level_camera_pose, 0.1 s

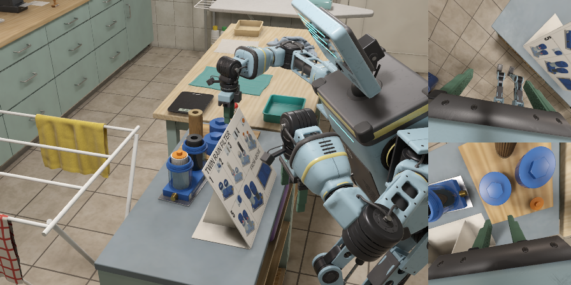R 48 908 1706, 1 100 0, 37 0 93, 35. L 197 794 1067, 0 100 0, -21 0 98, 110. Base. Camera 1876, -1 51 86, 100 1 0
R512727677501600500537500593035 L549699517500600500479500598110 B500500500

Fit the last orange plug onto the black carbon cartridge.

R518734686501600500537500593038
